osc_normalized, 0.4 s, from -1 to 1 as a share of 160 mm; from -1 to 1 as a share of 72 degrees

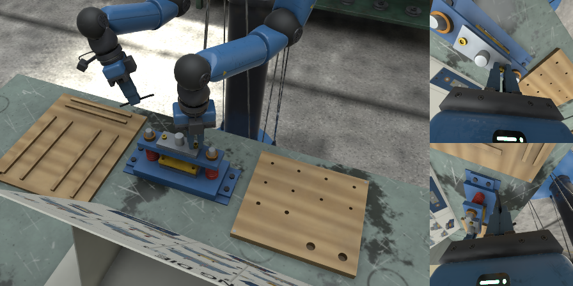R 398 -244 129, 12 37 -92, -93 -28 -23, 5. L 507 -42 123, -2 -1 -100, -35 94 0, 12. Base. Camera 1112 138 842, -64 -14 -75, -22 98 1

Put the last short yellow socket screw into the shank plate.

[0.000, 0.000, 0.000, 0.000, 0.000, 0.000, 1.00, 0.006, 0.001, 0.016, 0.002, -0.004, 0.000, 0.49, 0.000, 0.000, 0.000]
